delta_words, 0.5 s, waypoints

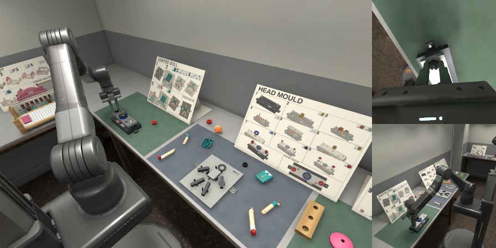R -487 616 1011, 4 100 -8, 88 0 47, 20. Base. Camera 687, -7 60 79, 99 11 0

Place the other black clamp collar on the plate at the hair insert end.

R right 3 up 4 near 3 open 12 B500500500
